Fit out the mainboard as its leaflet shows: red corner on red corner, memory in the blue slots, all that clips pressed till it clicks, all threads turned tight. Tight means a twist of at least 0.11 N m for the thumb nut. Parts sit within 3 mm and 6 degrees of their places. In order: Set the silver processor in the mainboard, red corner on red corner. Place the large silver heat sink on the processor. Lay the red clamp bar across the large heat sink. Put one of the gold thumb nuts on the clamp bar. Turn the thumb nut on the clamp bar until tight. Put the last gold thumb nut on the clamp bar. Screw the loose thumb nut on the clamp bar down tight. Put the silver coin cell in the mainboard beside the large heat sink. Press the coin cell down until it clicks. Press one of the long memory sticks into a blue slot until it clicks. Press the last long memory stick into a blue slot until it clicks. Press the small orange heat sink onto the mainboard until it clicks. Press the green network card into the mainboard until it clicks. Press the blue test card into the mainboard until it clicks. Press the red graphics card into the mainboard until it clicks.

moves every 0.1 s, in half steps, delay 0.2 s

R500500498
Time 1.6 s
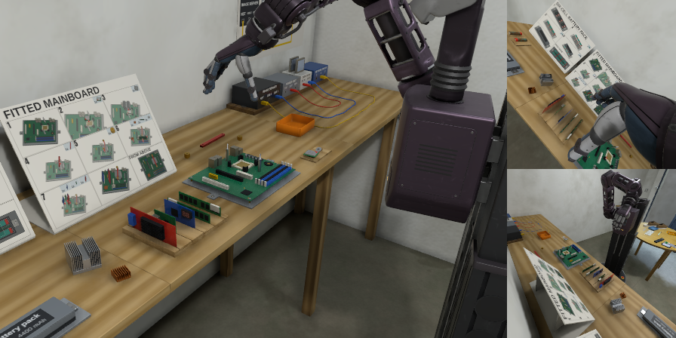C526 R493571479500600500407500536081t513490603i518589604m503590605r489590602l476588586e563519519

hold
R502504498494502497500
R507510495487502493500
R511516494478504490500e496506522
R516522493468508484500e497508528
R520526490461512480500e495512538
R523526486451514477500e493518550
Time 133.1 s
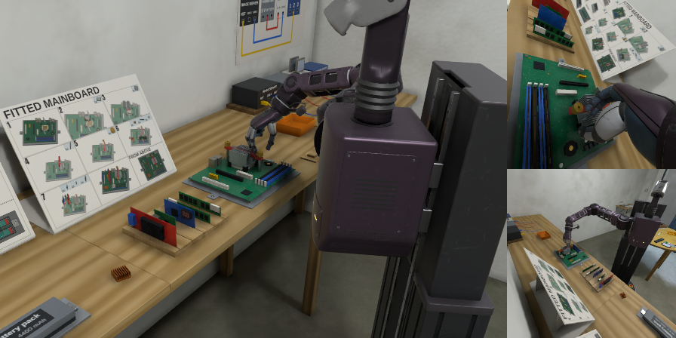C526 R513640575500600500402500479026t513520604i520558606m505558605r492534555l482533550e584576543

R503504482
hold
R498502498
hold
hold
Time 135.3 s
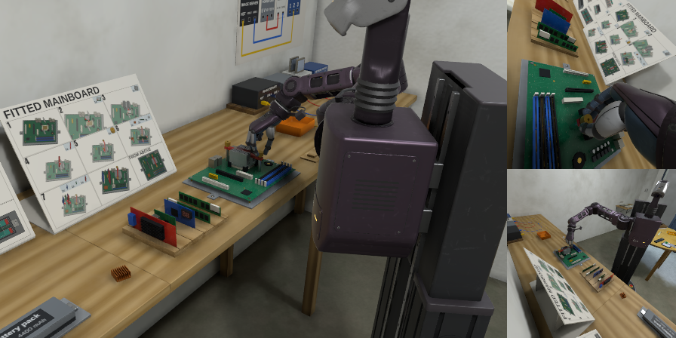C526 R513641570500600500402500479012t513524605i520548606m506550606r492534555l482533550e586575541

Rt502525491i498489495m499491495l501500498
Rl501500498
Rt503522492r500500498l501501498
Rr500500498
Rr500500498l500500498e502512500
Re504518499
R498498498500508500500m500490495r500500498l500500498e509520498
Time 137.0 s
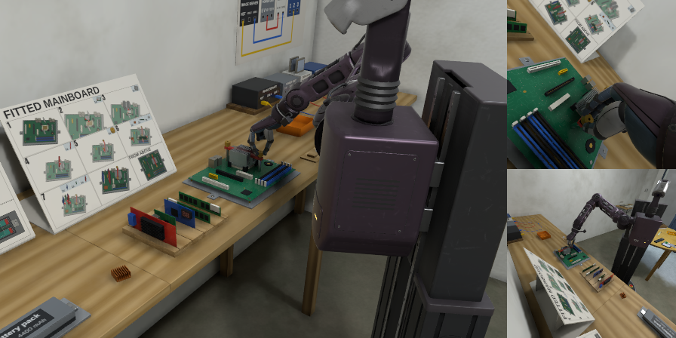C526 R513641570501600500410501543008t508528604i521546605m506551605r491536547l482535543e580554539

R500500500500538500500t512521491m498487494
R500500500500550498500
R498500500500558500500t513521491
R498498500500560500500
R500498500500560500500
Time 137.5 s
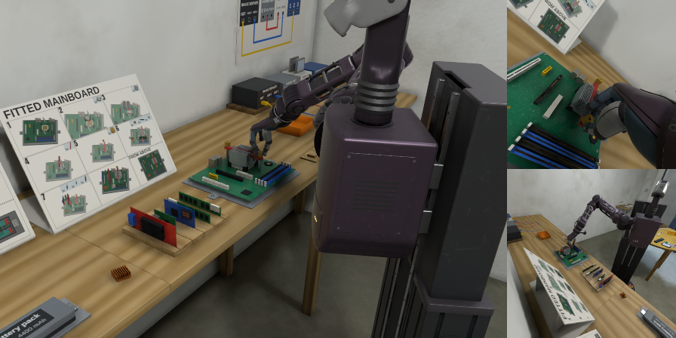C526 R513641569500600500434500575008t510528604i520546605m505551605r491536547l482535543e586564539

R504500501500560498500t503519493i498492497m500485493
R506500499500562498500t495513495m500488495
R505500495500560498500i498491497
R505500493500546498500i498490496m498488495
R507500493t495509496
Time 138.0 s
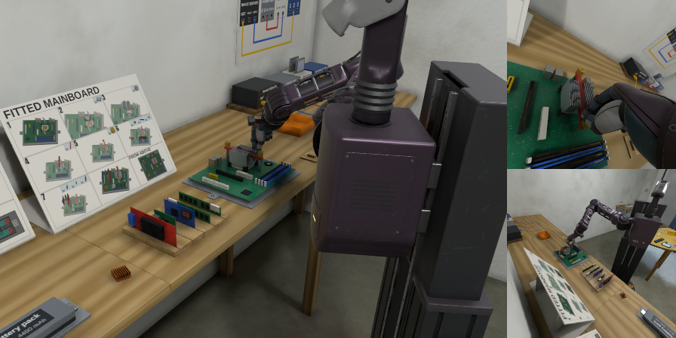C526 R512641570500600500475500597000t521540600i520545605m506550605r491536547l482535543e580570544

Rt495510496i497488495
hold
hold
R507478493498500500500t496509495e503480494
R507456493t494501499i499495497m500494496r500500501l500500501e508466489
R507440493t492487502i501508500m501504498r500499505l500499502e505460487
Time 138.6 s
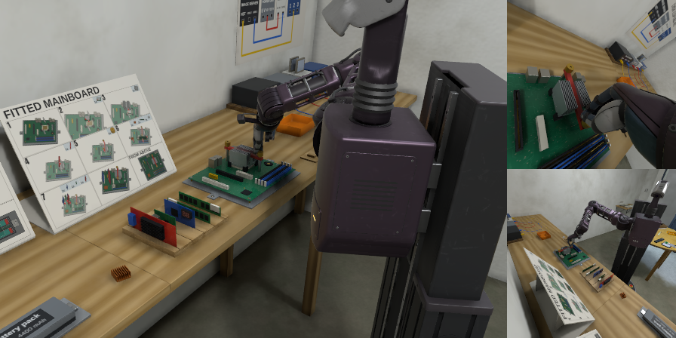C526 R512640570500600501490499599000t521540601i519546606m505549606r491536547l482535543e579570544

R501446494t494479504i501514500m501517502r501497506l500499505e502464488
R496468499t496480503i501514500r500499506e501472492
R496488499i500509500m500509501e498490498
Rr500500503
Rl500500501
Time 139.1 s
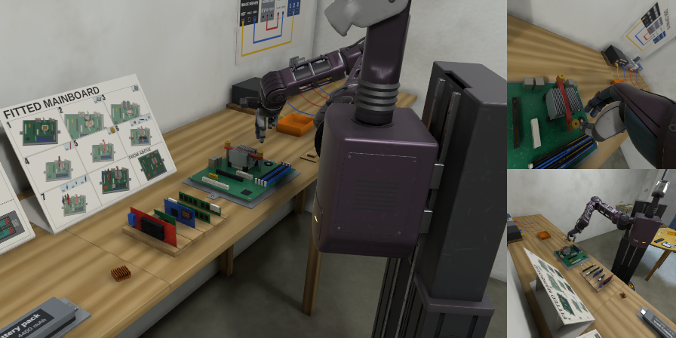C526 R513630570500600500490500599026t513521604i520559605m505559605r492534554l482534547e580562542

Rr500500501
Rt500499501i500501501
Rt500493502i499508502m499493497
Rt500484501i497518501m499482483l501500501
Rt500477499i495523498m500477467
Rt500479497i494519496m501484463
